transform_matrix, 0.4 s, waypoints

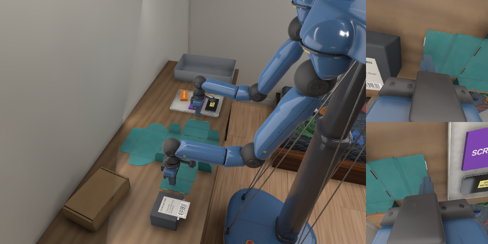R 517 -278 49, 0 0 -100, 0 -100 0, 0. L 516 254 50, 0 0 -100, 0 -100 0, 0. Base. Camera 278 969 1004, 20 -75 -63, -96 -26 1
right matrix: 1.000 0.002 0.003 0.517 0.002 -1.000 0.004 -0.278 0.003 -0.004 -1.000 0.049; gripper: 0.000
left matrix: 1.000 0.001 0.001 0.516 0.001 -1.000 -0.004 0.254 0.001 0.004 -1.000 0.050; gripper: 0.000
base: 0.000 0.000 0.000

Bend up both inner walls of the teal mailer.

right matrix: 1.000 0.001 0.002 0.506 0.001 -1.000 -0.001 -0.300 0.002 0.001 -1.000 0.033
left matrix: 1.000 0.001 0.001 0.505 0.001 -1.000 0.001 0.276 0.001 -0.001 -1.000 0.035
